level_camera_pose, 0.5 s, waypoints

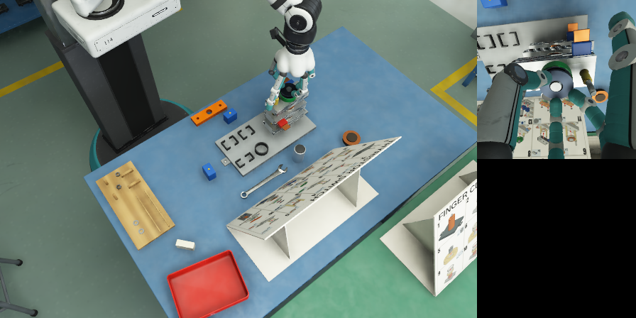R 144 829 699, 0 100 -1, 92 0 -39, 31, tips 0 -23 146, 92 -30 144, 14 20 145, -14 18 146, -89 -29 146. Base. Camera 1025, 0 87 49, 100 0 0
R536707425500600499592500461031t500500500i500500500m500500500r500500500l500500500 B500500500

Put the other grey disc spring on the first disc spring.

R536709425500600499592500461016t500509496m495493496r505493496
